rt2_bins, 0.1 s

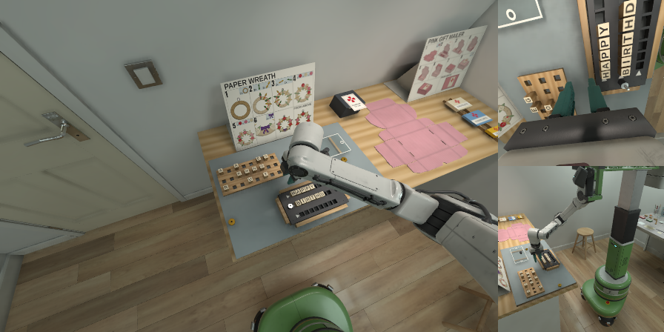R 704 -63 100, 0 -1 -100, -100 0 0, 28. Base. Head -20 61. Camera 504 172 670, 46 -17 -87, -34 -94 0

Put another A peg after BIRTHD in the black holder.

0 140 142 128 128 128 128 179 128 128 128 128 128
